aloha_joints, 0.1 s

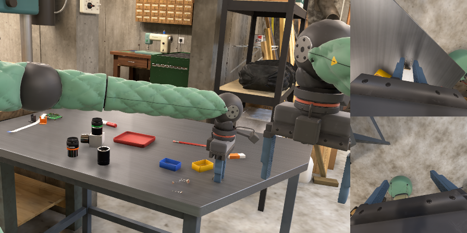R joints 91 63 -82 115 -86 98 -128, 692 -346 1030, 0 0 -100, 0 -100 0, 110. L joints 84 6 -91 48 86 -84 -36, 1011 -51 835, 0 0 -100, -98 -20 0, 23. Torso joints 616. Camera 155 -450 1260, 80 54 -26, 57 -82 7
[1.461, 0.098, -1.593, 0.832, 1.507, -1.467, -0.626, 0.21, 1.589, 1.104, -1.432, 2.008, -1.506, 1.705, -2.234, 1.00, 0.616]

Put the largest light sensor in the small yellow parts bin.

[1.460, 0.098, -1.593, 0.830, 1.507, -1.466, -0.627, 0.17, 1.589, 1.104, -1.432, 2.007, -1.506, 1.705, -2.234, 1.00, 0.616]
